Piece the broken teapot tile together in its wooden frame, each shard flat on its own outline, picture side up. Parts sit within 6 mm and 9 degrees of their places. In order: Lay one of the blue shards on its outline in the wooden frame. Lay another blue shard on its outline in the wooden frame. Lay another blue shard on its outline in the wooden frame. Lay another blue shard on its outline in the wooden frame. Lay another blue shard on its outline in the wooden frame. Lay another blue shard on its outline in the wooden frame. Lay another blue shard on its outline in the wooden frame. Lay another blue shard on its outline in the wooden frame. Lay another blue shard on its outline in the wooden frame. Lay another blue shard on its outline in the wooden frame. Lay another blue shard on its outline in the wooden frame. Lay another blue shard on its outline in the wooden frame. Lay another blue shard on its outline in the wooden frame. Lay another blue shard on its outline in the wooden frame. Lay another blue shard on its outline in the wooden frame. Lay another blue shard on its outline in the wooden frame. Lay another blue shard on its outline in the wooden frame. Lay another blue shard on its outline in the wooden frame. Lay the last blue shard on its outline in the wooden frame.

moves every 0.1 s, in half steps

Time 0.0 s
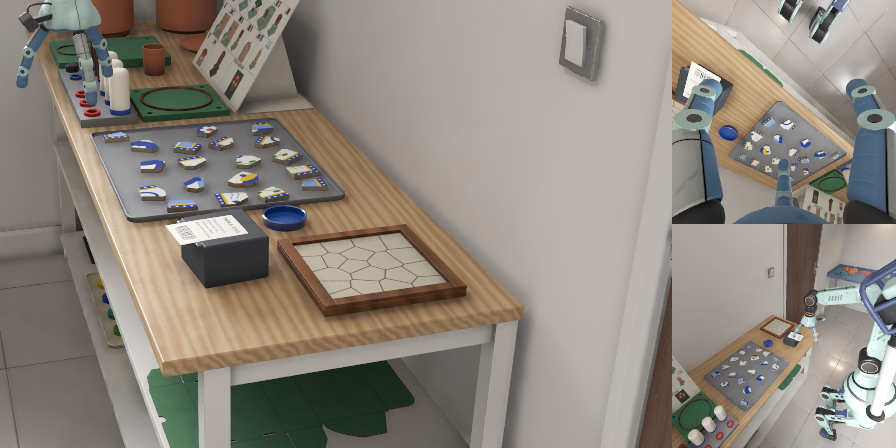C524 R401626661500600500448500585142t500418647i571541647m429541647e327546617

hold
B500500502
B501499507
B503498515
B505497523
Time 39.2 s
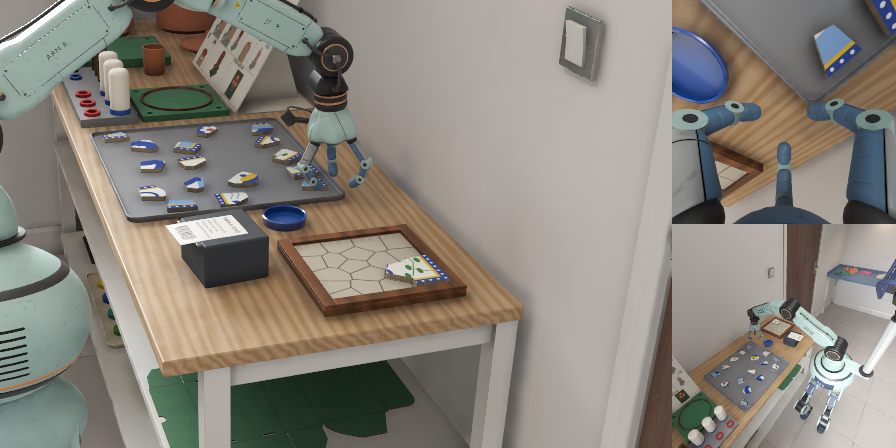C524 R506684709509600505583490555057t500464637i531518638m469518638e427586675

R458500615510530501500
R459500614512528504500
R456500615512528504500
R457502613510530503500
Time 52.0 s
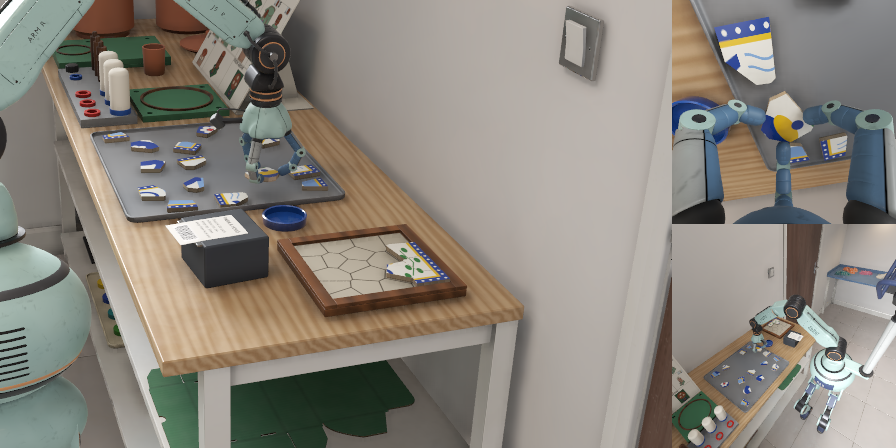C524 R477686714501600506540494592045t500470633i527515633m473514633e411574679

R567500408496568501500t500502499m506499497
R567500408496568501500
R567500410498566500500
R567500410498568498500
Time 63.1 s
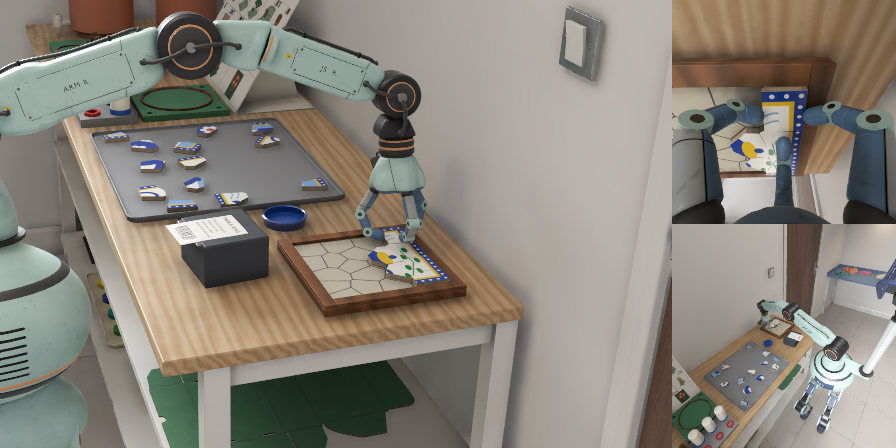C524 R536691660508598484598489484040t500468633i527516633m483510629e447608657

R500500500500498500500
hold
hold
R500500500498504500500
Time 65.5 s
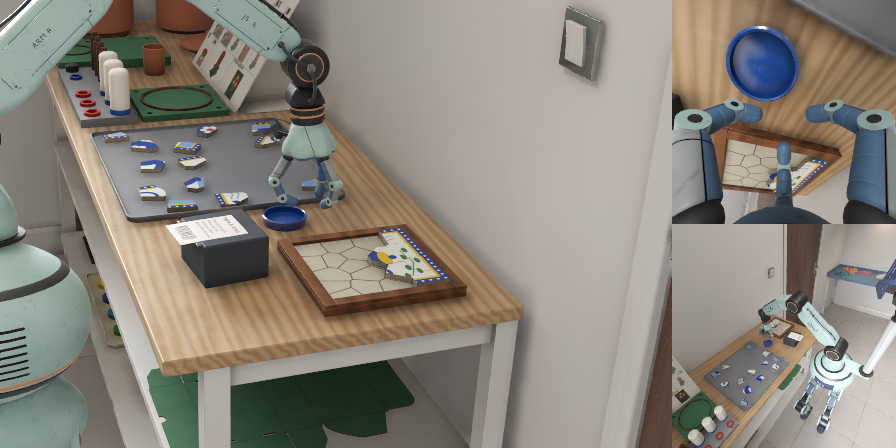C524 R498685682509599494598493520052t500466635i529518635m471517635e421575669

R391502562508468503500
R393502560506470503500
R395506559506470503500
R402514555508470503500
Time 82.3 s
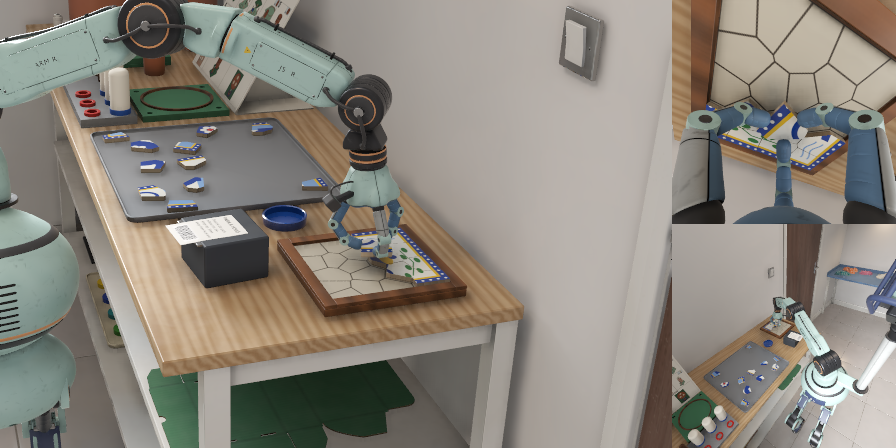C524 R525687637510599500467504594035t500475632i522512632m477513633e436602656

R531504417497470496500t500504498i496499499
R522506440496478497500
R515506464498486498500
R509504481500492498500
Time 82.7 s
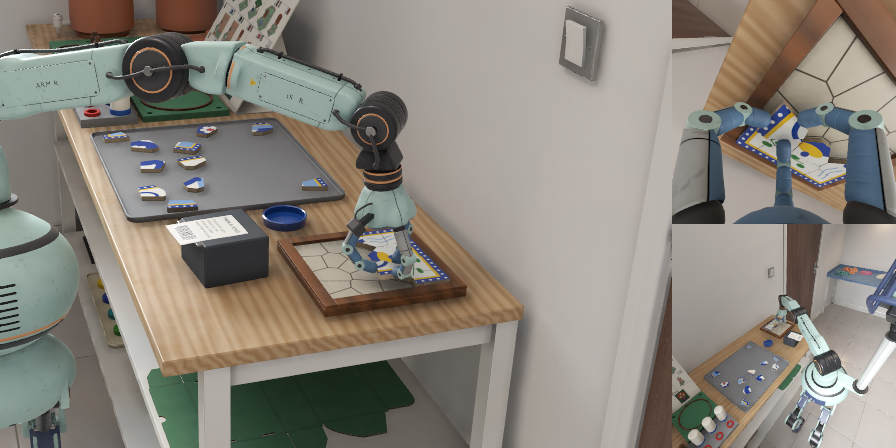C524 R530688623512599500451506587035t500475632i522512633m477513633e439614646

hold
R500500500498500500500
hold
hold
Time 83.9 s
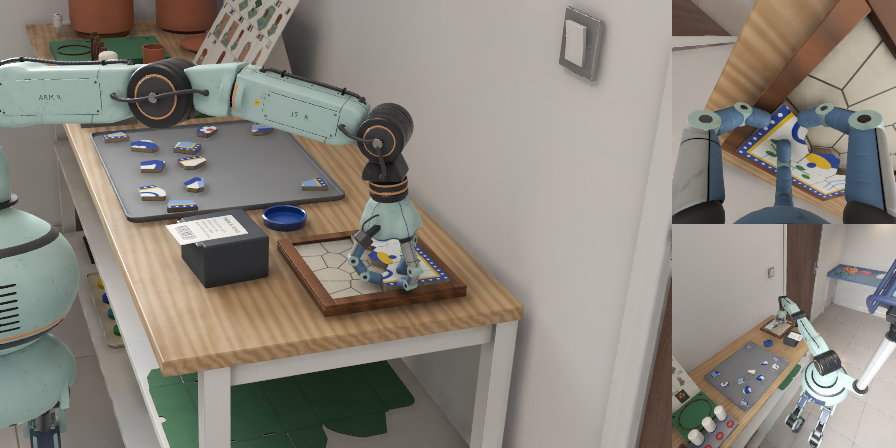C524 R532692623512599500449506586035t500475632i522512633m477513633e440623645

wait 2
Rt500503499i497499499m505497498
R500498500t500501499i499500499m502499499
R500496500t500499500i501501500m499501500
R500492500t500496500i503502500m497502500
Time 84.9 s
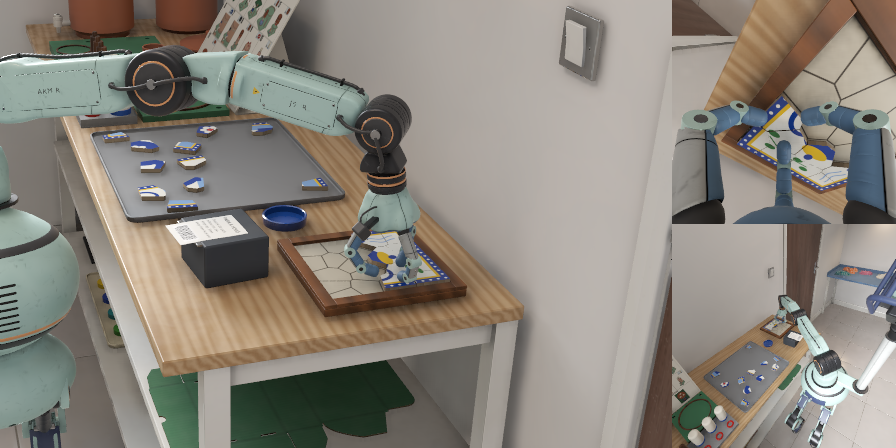C524 R531688624512599500450506586042t500471632i525514633m475515633e440618646

R464486542502504500500
R448488560502506498500
R431490582502508498500
R417496596504508501500
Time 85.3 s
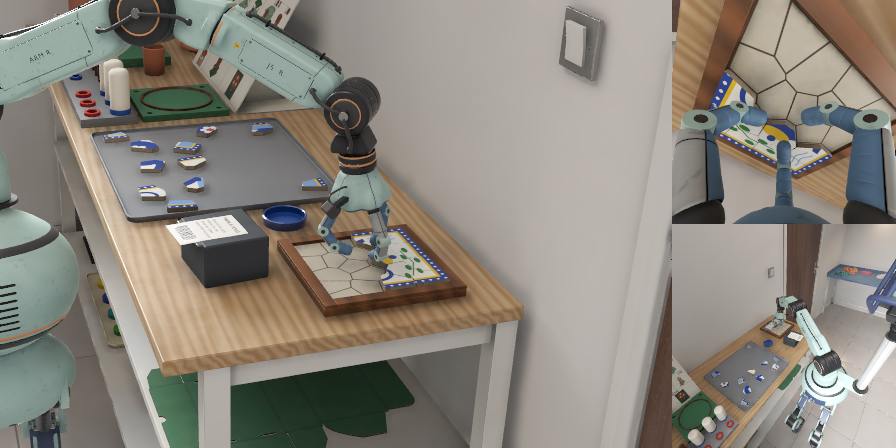C524 R521686636513599501453506588042t500471632i525514633m475515633e433595657

R410500601504508501500
R410502601504510501500
R412502599504510501500
R412504599504508501500
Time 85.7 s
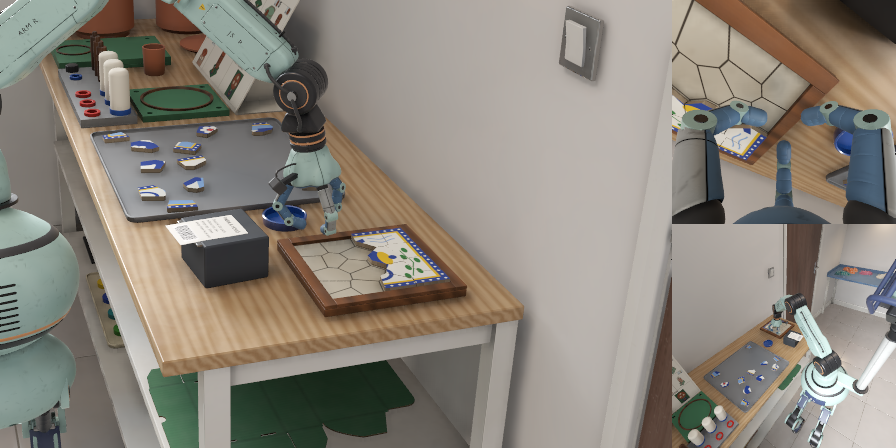C524 R499686661515599502461504592042t500471632i525514633m475515633e420576671

R412502599506508501500
R412502599506510503500
R414502599504510503500
R414502601504508501500
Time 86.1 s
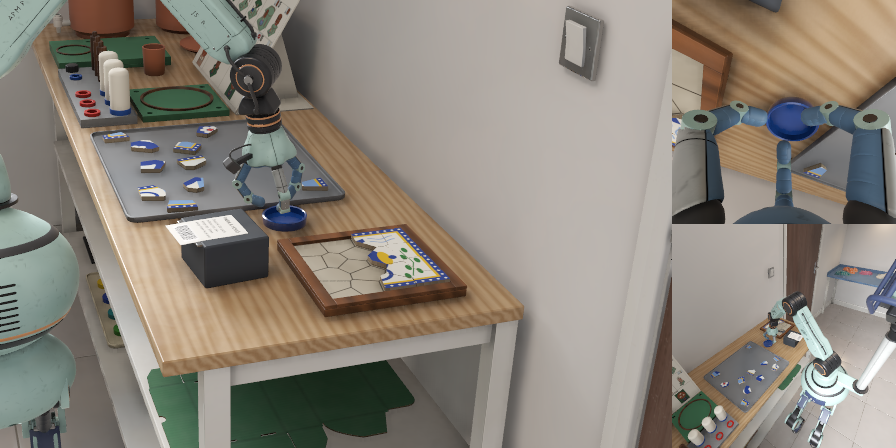C524 R480686683516599504467501595042t500471632i525514633m475515633e407566684

R412500601504508501500
R414500599506510501500
R414502601506510501500
R416502600504508501500
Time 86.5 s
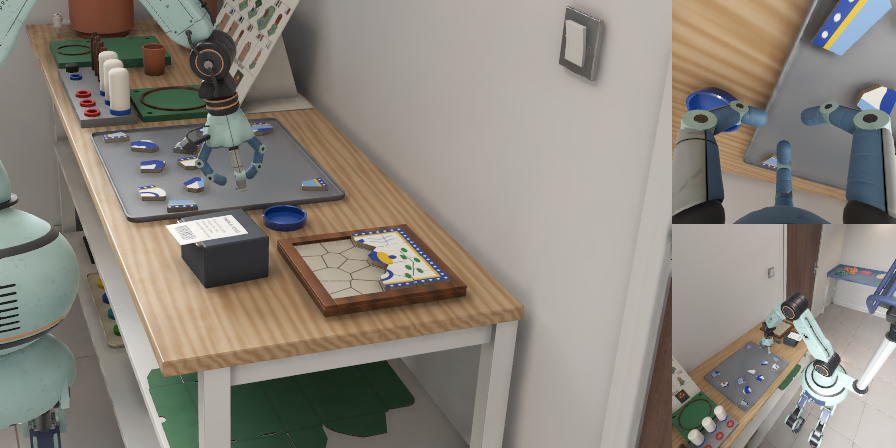C524 R461686706517598506474499597042t500471632i525514633m475515633e393560695

R416500600504508501500
R414500601506508501500
R414500601506508501500
R416500598506508501500
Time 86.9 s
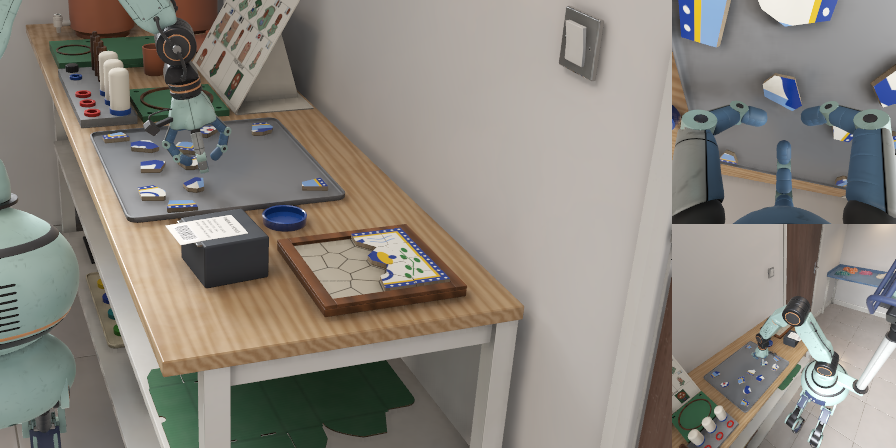C524 R444686725518598507480497598042t500471632i525514633m475515633e379558703

R414500599504510501500
R414500599504510501500
R414500603506508501500
R416500600506508501500
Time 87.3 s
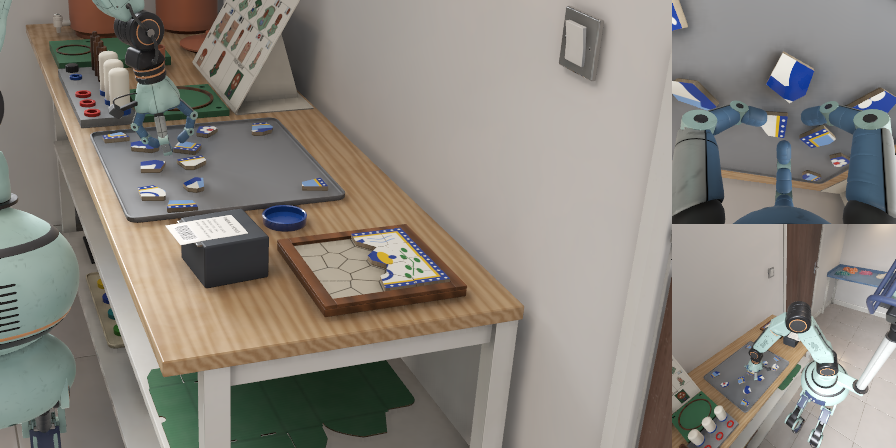C524 R423686750519598509488493599042t500471632i525514633m475515633e368557708

R418500600506508501500
R418500602506508501500
R418506600504510501500
R419512596504508501500
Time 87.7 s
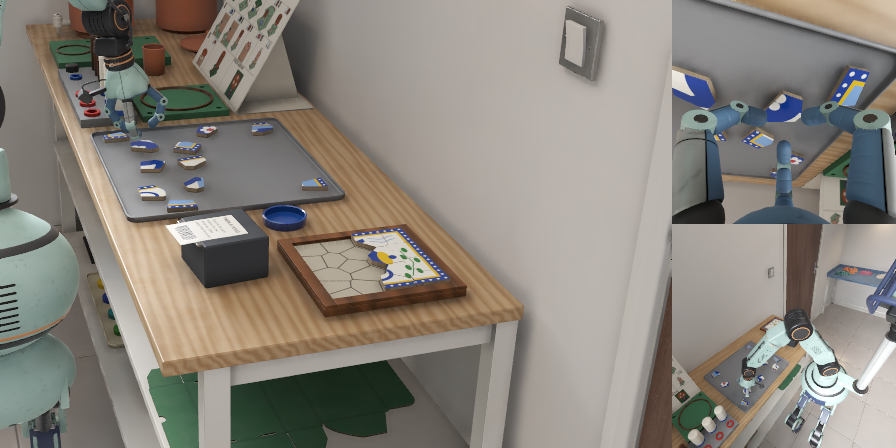C524 R404687772520597510495490599042t500471632i525514633m475515633e361560715

R435520578504506501500
R452524558504506501500
R471522538
R483516522
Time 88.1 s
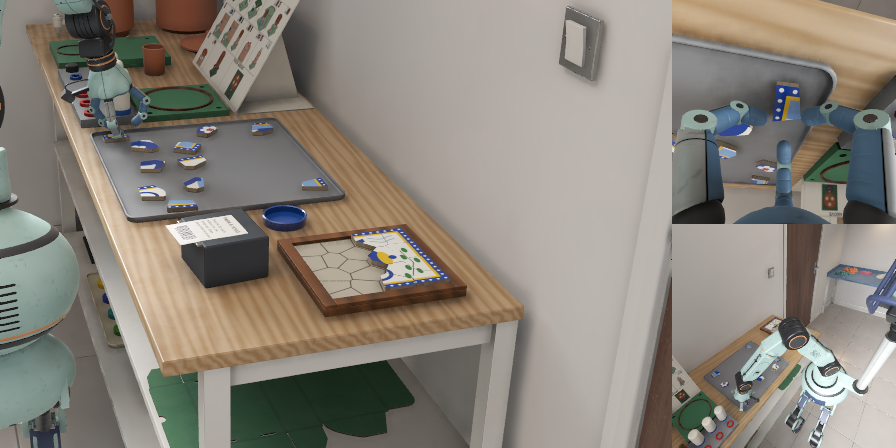C524 R395692783521597512498489599042t500471632i525514633m475515633e358565723

R493510509502500500500
hold
hold
hold
hold
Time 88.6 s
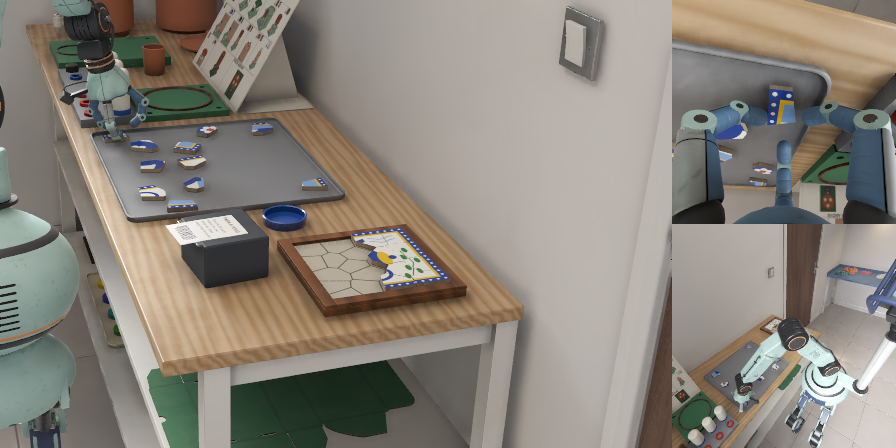C524 R394692784521597512498488599042t500471632i525514633m475515633e358565724

hold
hold
R502500500
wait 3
R499502496
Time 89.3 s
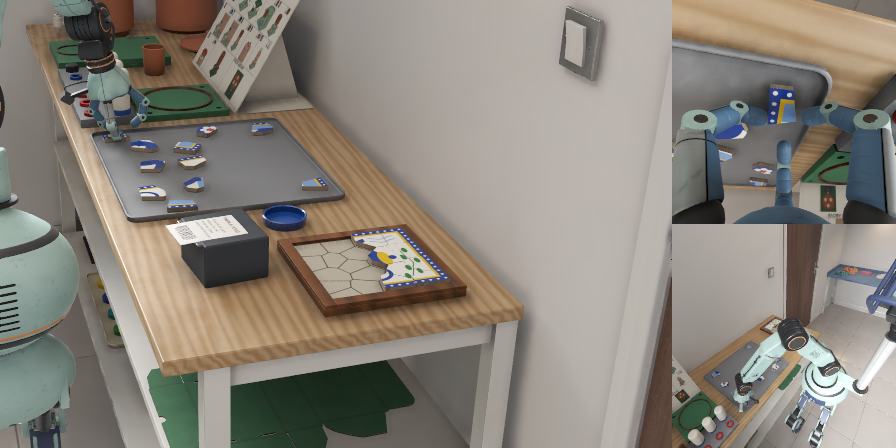C524 R394692784521597512498488599042t500471632i525514633m475515633e358565724

R497504492
R497506494
R498508500
R500506502
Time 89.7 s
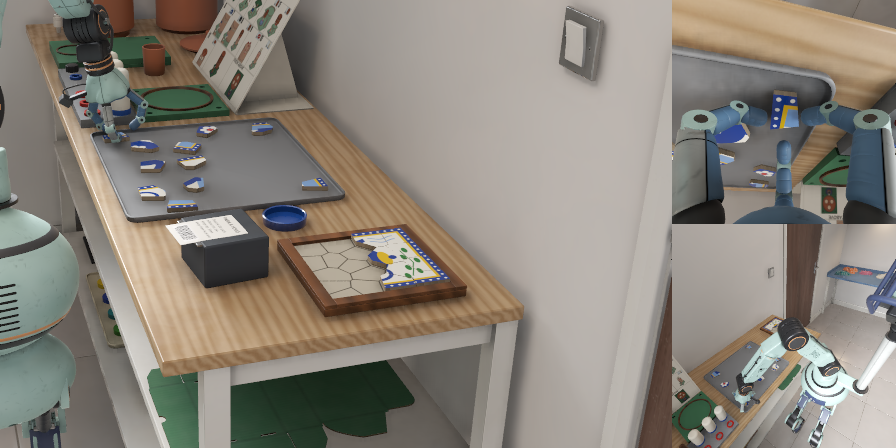C524 R394694783521597512498488599042t500471632i525514633m475515633e358566724

R500504500
hold
hold
hold
Rt500506500i495498500m505497500
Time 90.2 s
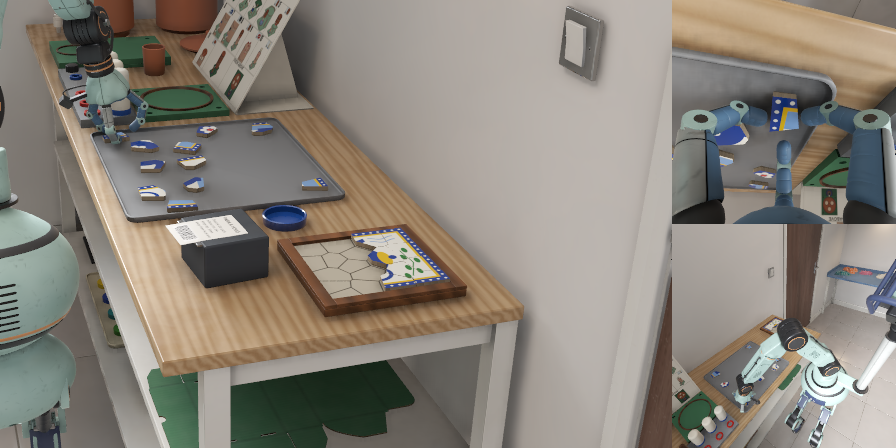C524 R394694783521597512498488599042t500471632i525514633m475515633e358566724

hold
Ri495498500
Rt500503500i495497500m505497500
Rt500498500i499499499m501500499
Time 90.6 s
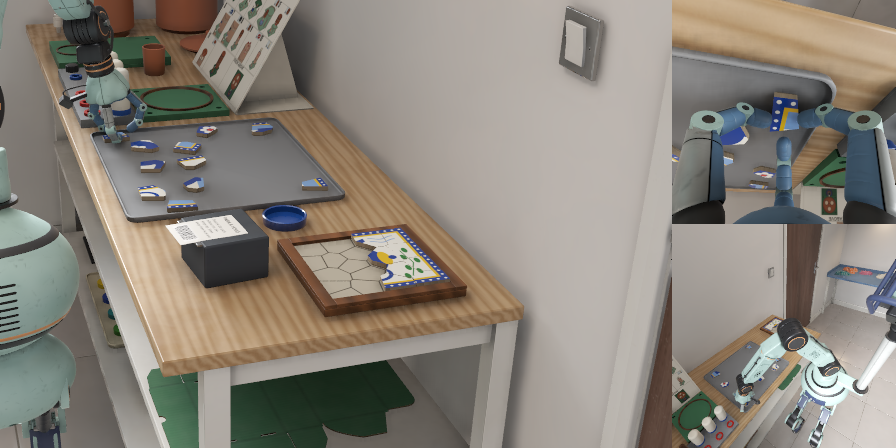C524 R394694783521597512498488599031t500477633i521513633m480511633e358566724

Rt500500499i497497498m503498498
Rt500502498i495496496m505497497
Rt500504498m505497497
R500498500t500506498i494495497m505497498
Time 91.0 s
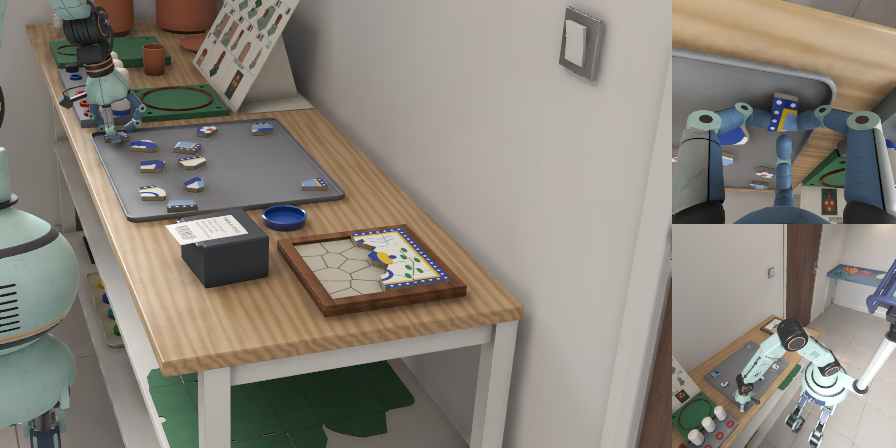C524 R394694783521597512498488599027t500476632i519513632m485509630e358566724

R500494500
R500490500t500506497i495494497
R500484500i495493497
R505480495
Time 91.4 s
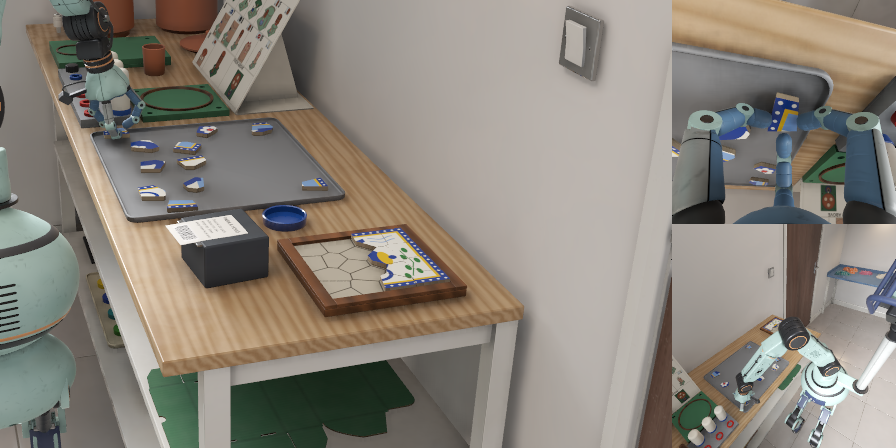C524 R394692783521597512498488599025t500477633i518514633m487507629e358565723

R510480487
R522478471
R537476450i496491496
R554478431
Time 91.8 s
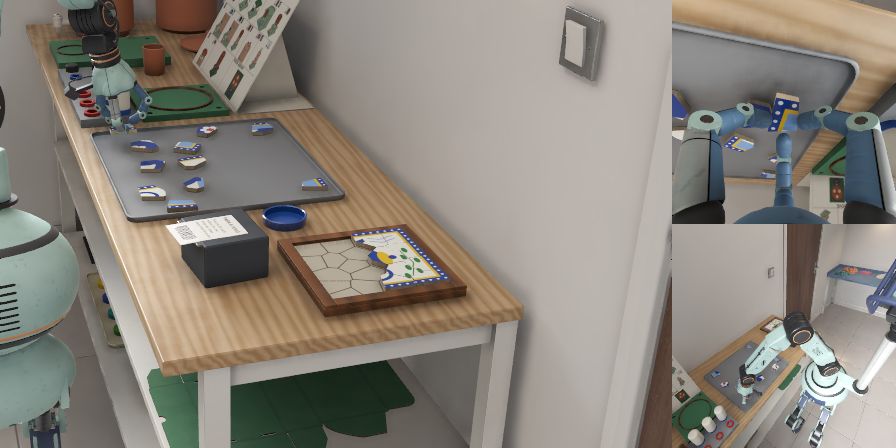C524 R399687776521597512498488599025t500477632i519514633m487507629e358561717

R570486413
R580494402
R584498400
R584500402
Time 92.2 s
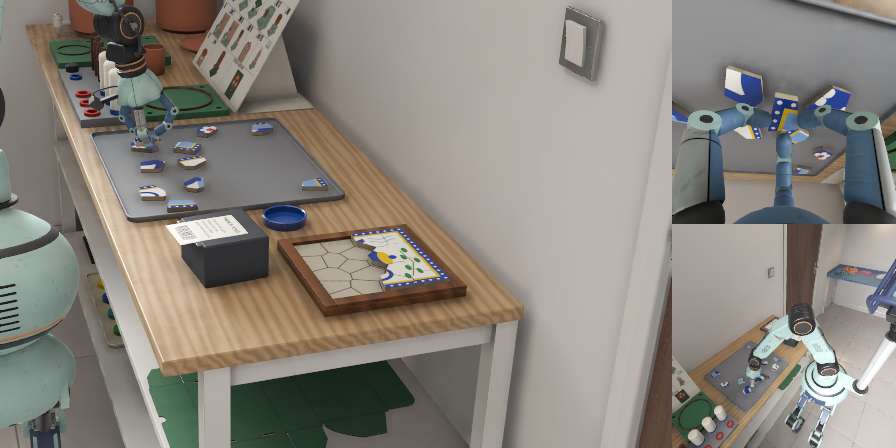C524 R415685756521597513498487599025t500476633i519513633m487507629e363556709

R586502402498502500500
R588502403
R588502403
R587500405
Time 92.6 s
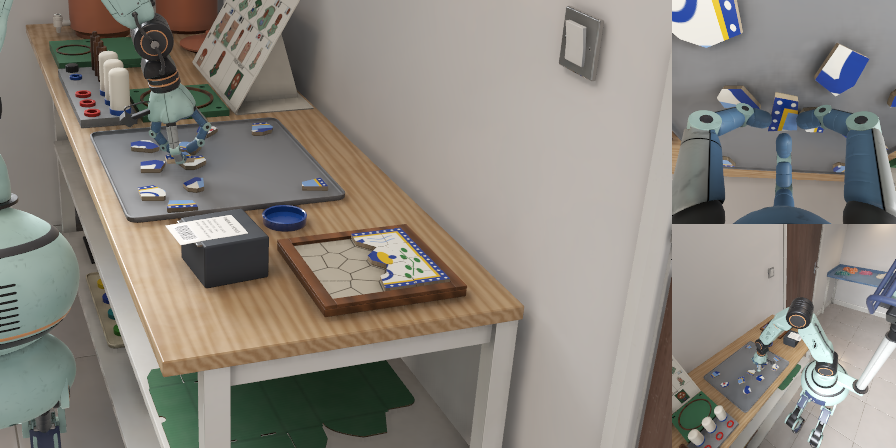C524 R437685732520597512499488599025t500476633i519513633m487507629e372556704

R589500405
R587502405
R588502403
R588500403
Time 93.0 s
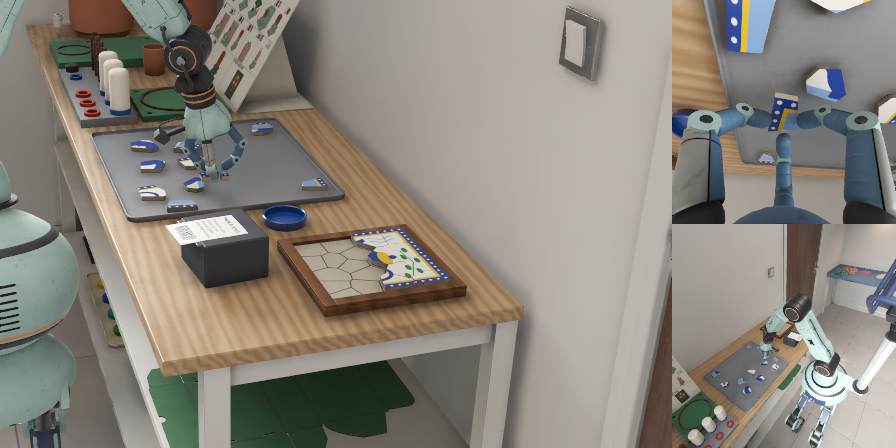C524 R454685713520597512499488599025t500476633i519513633m487507629e385557697

R588500403500502500500
R586502402
R584502400
R582500398
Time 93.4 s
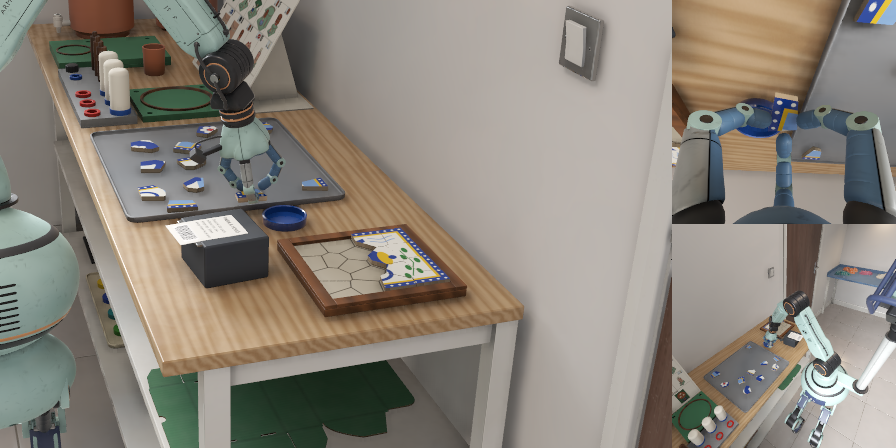C524 R475685689520597512499487599025t500476633i519513633m487507629e399562688

R580500398
R576500397498502498500
R575500395
R571500390
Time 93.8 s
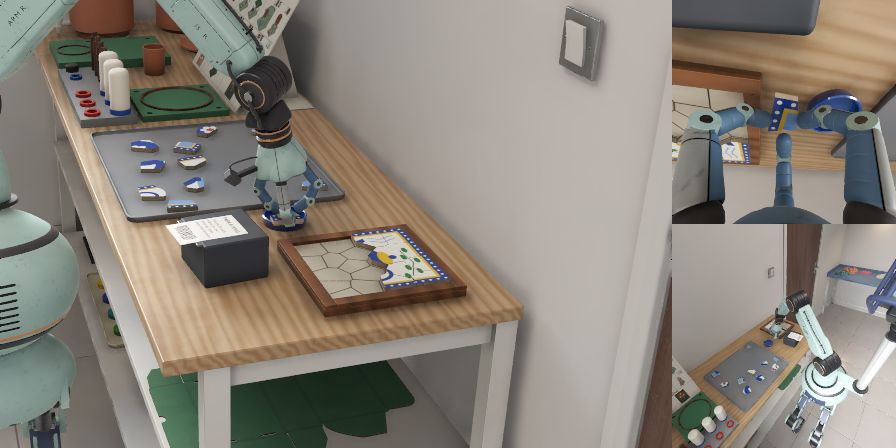C524 R491685666520597512500488599025t500476633i519513633m487507629e411568675

R569500390
R565500390
R561500387498502500500
R558500385
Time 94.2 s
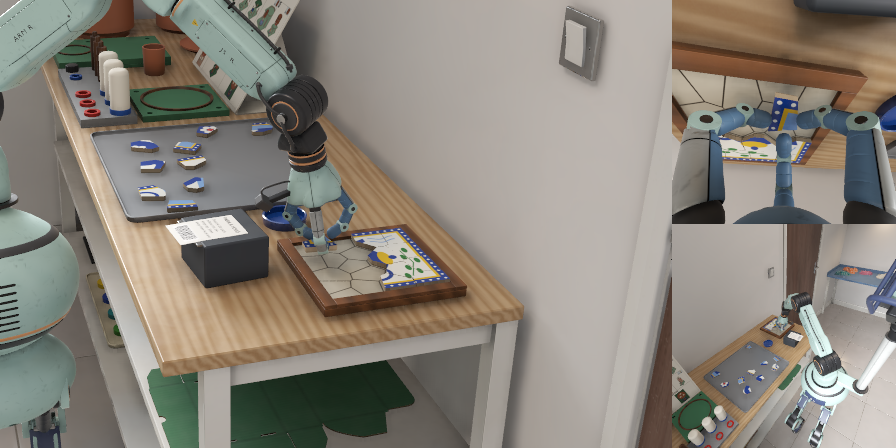C524 R504686644520597512500488599025t500476633i519513633m487507629e421578660

R551502388
R544506397
R533508416
R525508437
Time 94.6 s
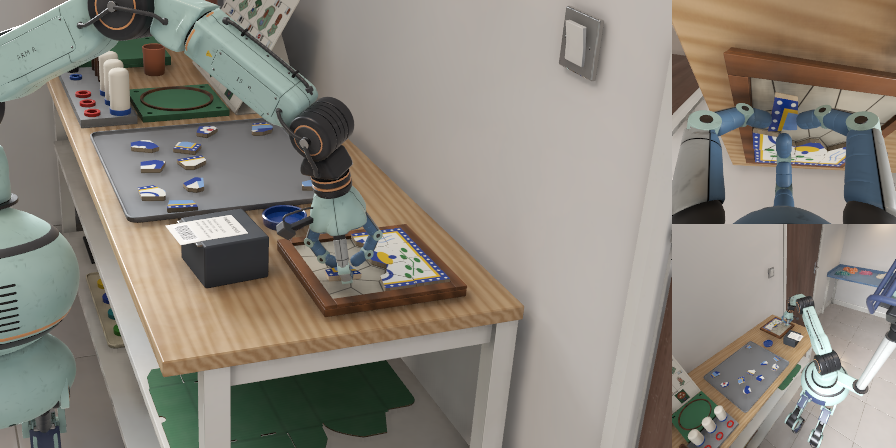C524 R514687620520597512501488599025t500476633i519513633m487507629e428590646

R513508459
R507506481
R503502494
hold
hold
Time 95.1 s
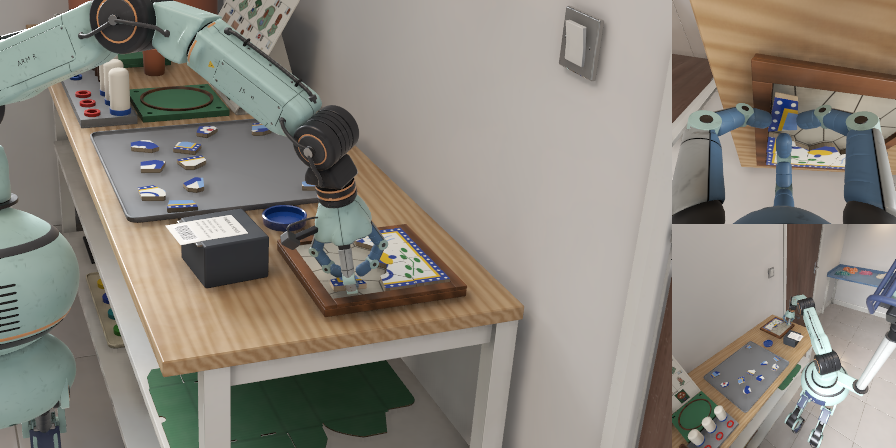C524 R515688616520597511501488599025t500476633i519513633m487507629e429593642

R500504500498492498500
R498510498498486498500
R498514498498490498500
R500514498
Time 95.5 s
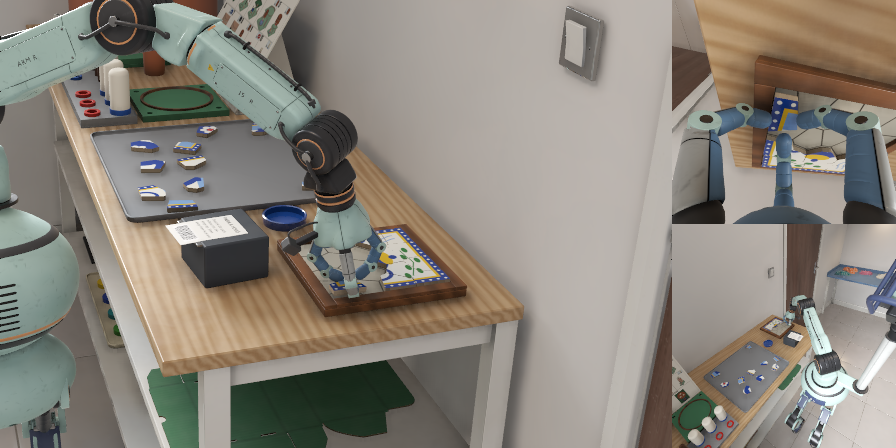C524 R515690616521597512494489599025t500476633i519513633m487507629e429594642

R500510500
R500506500
hold
hold
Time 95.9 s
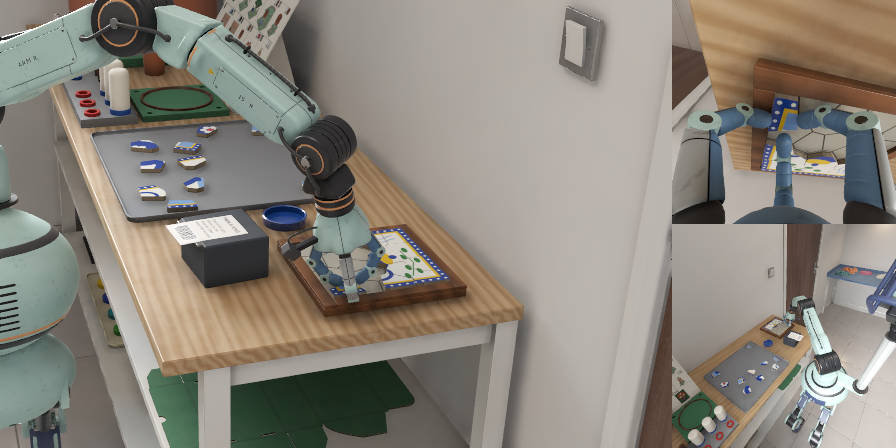C524 R515692616521597512494490599025t500476633i519513633m487507629e429595642

hold
Rt500503499i498496498
R500498500t500499500i499500500
R500496500t500498500i502501500m498501500
R500492500t500495500i504502500m496502500
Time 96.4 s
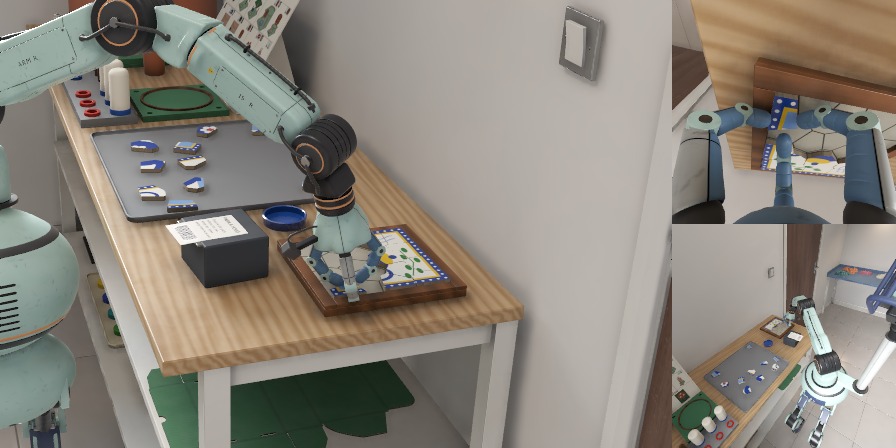C524 R515691616521597511494490599027t500475633i520513633m486508629e429594642

R500488500t500491500i509504500m488507501
R500486502t500493500i507503500m488507502
R498486512500498502500t500497500m490506503
R494488527499496504500
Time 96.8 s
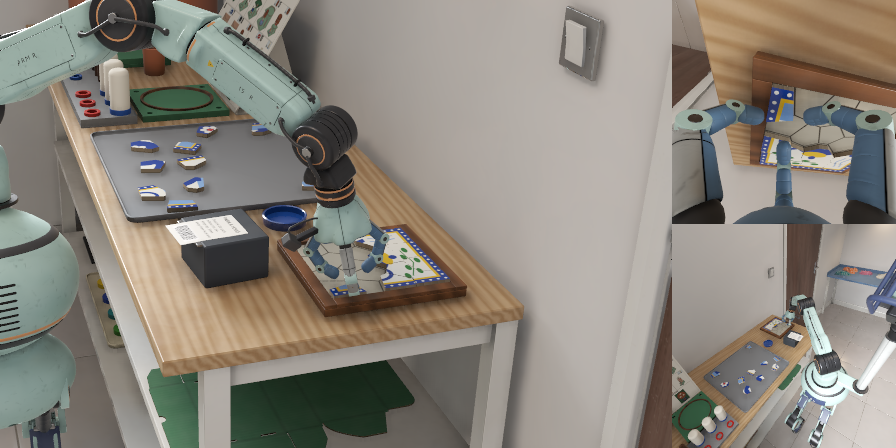C524 R515688617520597512493490599046t500468633i527516633m475514632e429593643

R487488553497494504500
R478488578497490506500
R464492600497486510500i500499499m499501500
R453496613499484510500
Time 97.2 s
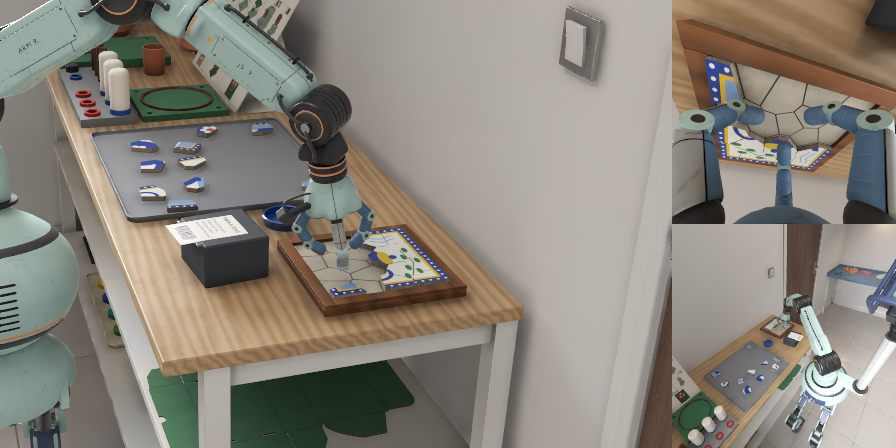C524 R510686633515598511486491599047t500468633i527516633m473515632e427586653

R444498616499484510500
R434498614498484512500
R425500607498484512500
R418500602498482512500
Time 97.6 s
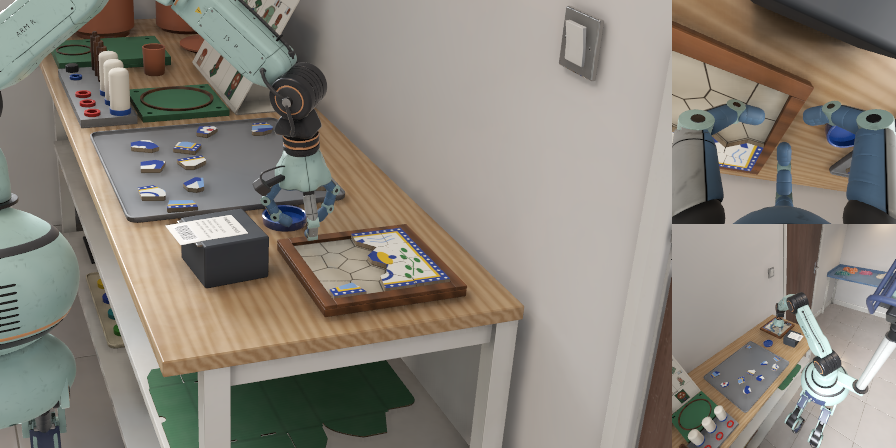C524 R493686660506599510474492596047t500469633i527516632m473516632e420576668

R413500595501484510500
R407500589501486510500
R400500585501486510500
R396500581501488508500
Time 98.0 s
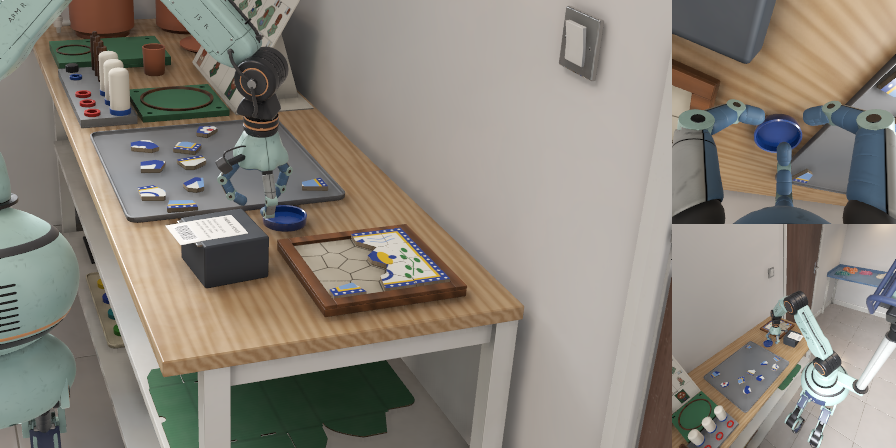C524 R472686680499599510464490593047t500469633i527516632m473516632e409567680

R393500575501490508500
R390500570501492506500
R388502568
R386504566
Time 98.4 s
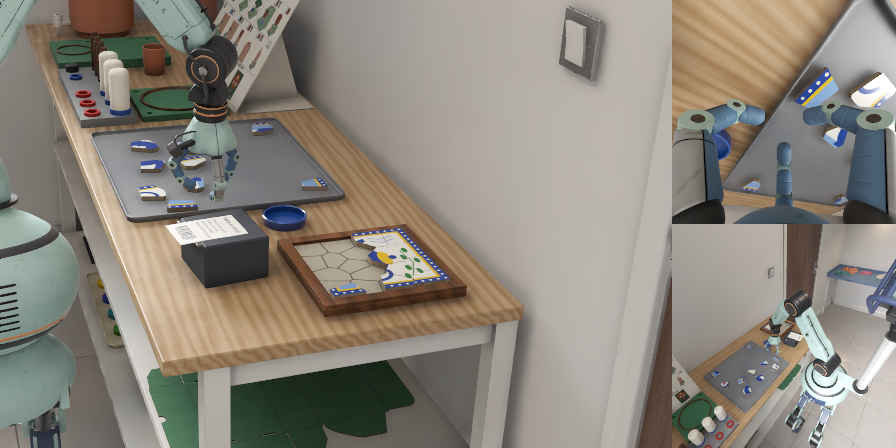C524 R451686693496599510460489591047t500469633i527516632m473516632e394559689

R387506562
R392512556
R411520547
R431526535
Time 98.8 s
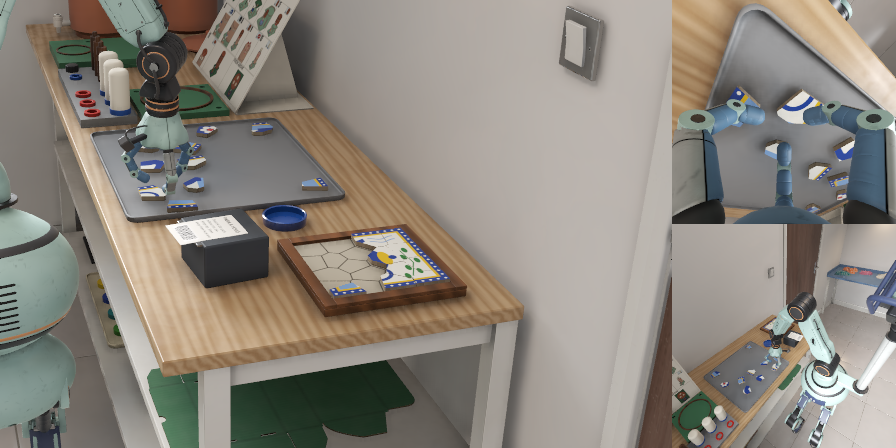C524 R426689706496599510460489591047t500469633i527516632m473516632e380555695

R457524522
R476516511
R489508505
hold
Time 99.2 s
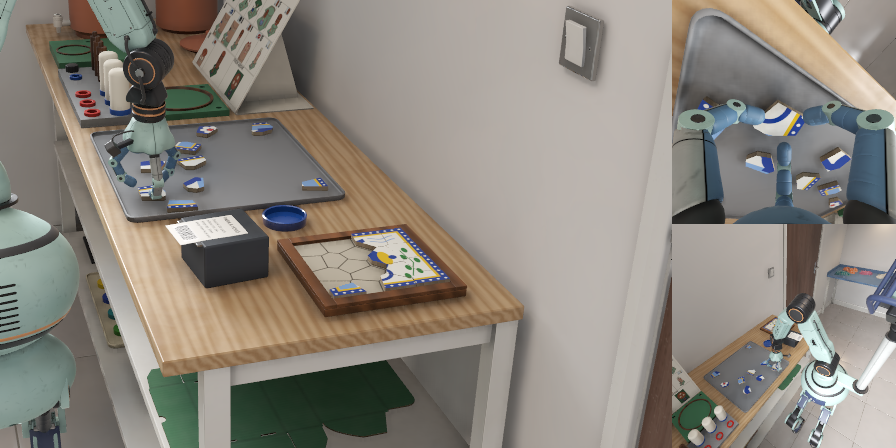C524 R421692709495599510460489591047t500469633i527516632m473516632e378555697

hold
R504502501
R504504499
R502508498
R500512500
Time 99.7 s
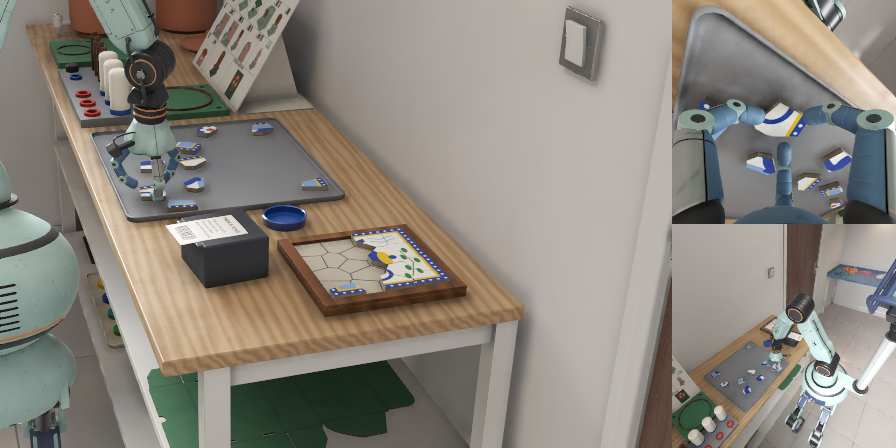C524 R421693709495599510460489591047t500469633i527516632m473516632e380556698

R500512500
R500508500
hold
hold
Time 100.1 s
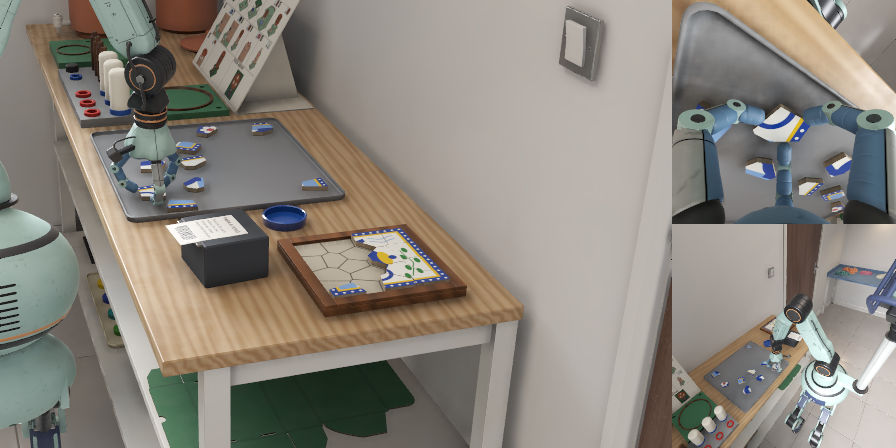C524 R421695709495599510460489591047t500469633i527516632m473516632e381557699

hold
Rt500504500i496498500m504497500
hold
Ri496498500
Ri500500501m501500500
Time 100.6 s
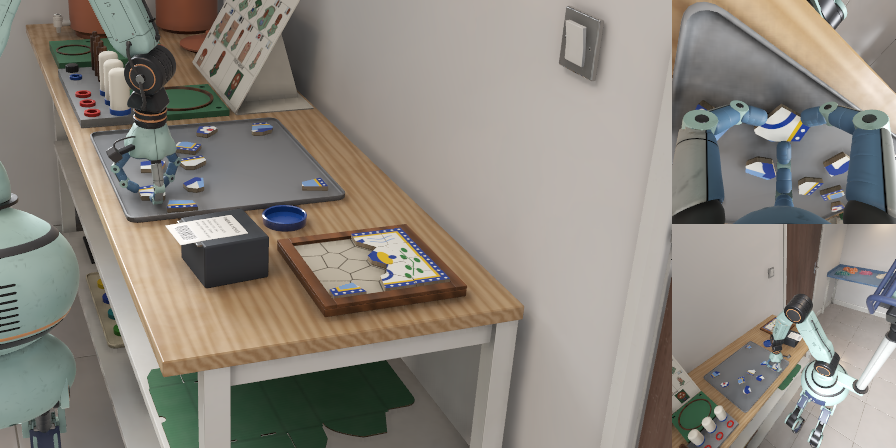C524 R421695709495599510460489591042t500471633i525514633m475514633e381557698

Rt500504498i497498498m503498498
Rt500505497i495497497m506497497
R500498500t500505498
R500496500
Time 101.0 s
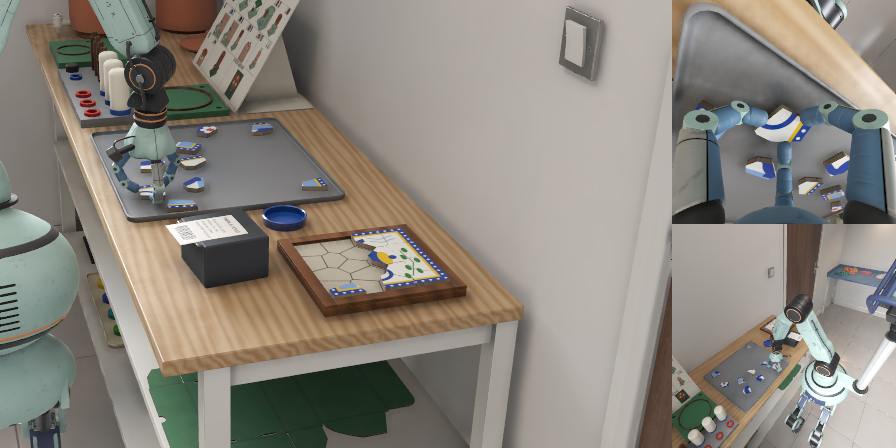C524 R421694709495599510460489591041t500472633i525513632m475515633e381556698

R500490500m505496497
R500484500
R504480497500504502500i494499498
R513480494498510502500
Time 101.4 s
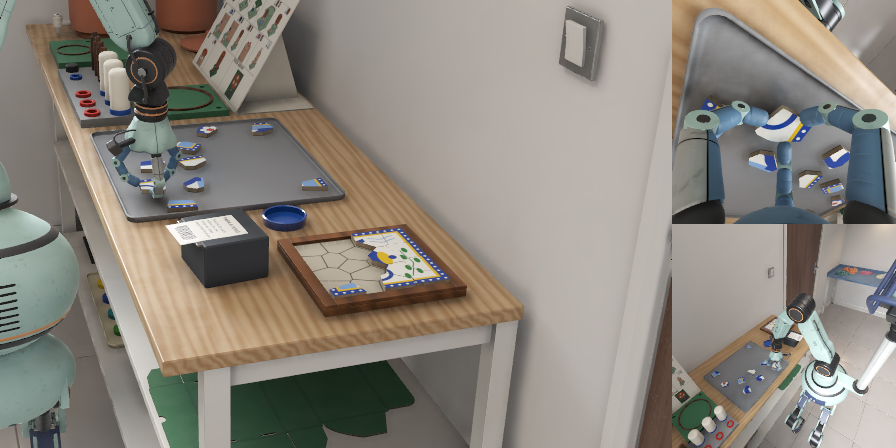C524 R422691708495599510462489592041t500473633i524513632m474515633e379555697

R530478488498520502500
R549476480496536501500
R570480471494552503500
R588486463493564505500
